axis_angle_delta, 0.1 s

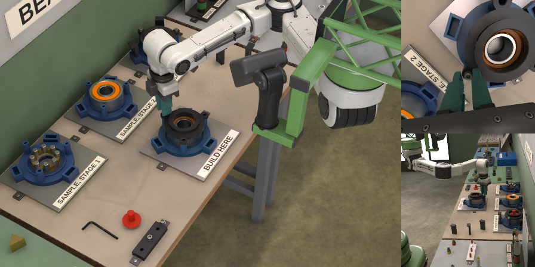R 831 14 88, 0 0 -100, -89 46 0, 17. Base. Camera 91 1066 1364, 35 -59 -73, -86 -51 0

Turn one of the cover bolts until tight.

position: -0.1 0.0 0.1; rotation: 0.00 0.00 1.00 27.0
base: 0.0 0.0 0.0
